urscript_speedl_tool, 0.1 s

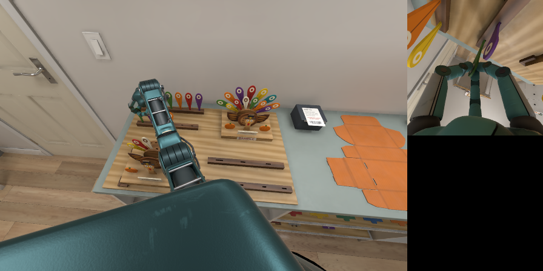R -304 543 541, -57 82 8, -10 2 -99, 5, tips 0 -14 152, 9 5 153, -7 4 153. Base. Head 73 54. Camera 657, 0 80 59, 100 0 0

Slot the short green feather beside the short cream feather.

speedl(in_tool([-0.040, 0.005, -0.084, 0.03, -0.04, 0.04]), a=5)
rq_move(213)
set_thumb([0.000, 0.100, -0.087])
set_index([-0.110, -0.066, -0.143])
set_middle([0.109, -0.060, -0.138])
set_base([0.000, 0.000, 0.00])
set_head([0.00, 0.00])
